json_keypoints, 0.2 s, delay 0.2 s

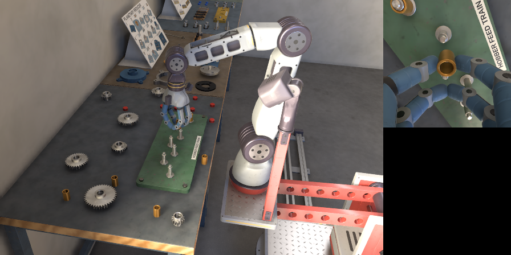R 621 72 101, 0 1 -100, -90 44 1, 15, tips 18 -16 146, 18 15 146, -18 6 142, -18 -6 142. Base. Camera 403 1161 826, 12 -82 -55, -99 -17 3
{"arm": {"points": [620.8, 70.4, 221.0, 636.2, 64.0, 100.9, 605.0, 79.5, 101.1], "thumb": [18.4, -15.6, 146.1], "index": [18.4, 15.3, 146.0], "middle": [-18.4, 5.6, 142.3], "ring": [-18.4, -6.0, 142.3]}, "base": [0.0, 0.0, 0.000]}

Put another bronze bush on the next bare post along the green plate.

{"arm": {"points": [619.8, 59.2, 221.6, 628.7, 54.8, 101.6, 610.4, 63.7, 101.6], "thumb": [18.4, -2.2, 140.8], "index": [18.4, -3.8, 138.0], "middle": [-18.4, -2.6, 138.6], "ring": [-18.4, 2.7, 138.3]}, "base": [0.0, 0.3, 0.000]}
